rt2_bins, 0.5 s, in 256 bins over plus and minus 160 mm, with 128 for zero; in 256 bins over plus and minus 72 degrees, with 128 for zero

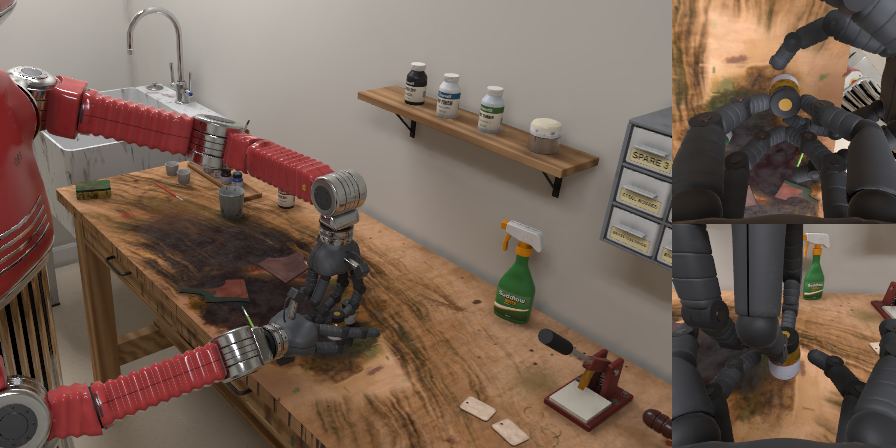R 648 83 142, 60 78 -17, 80 -61 0, 126, tips 18 -86 141, 18 92 137, -18 32 146, -18 -33 146. L 638 99 152, 0 0 -100, -76 -64 0, 23, tips 18 20 145, 18 -19 145, -18 -3 146, -18 6 146. Camera 722 -995 874, -7 89 -45, 99 10 5

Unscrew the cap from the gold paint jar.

0 128 128 128 128 128 128 0 128 129 128 128 128 128 128 128 128 128 128 128 138 131 128 128 128 56 238 128 128 128 128 128 128 128 128 128 128 128 128
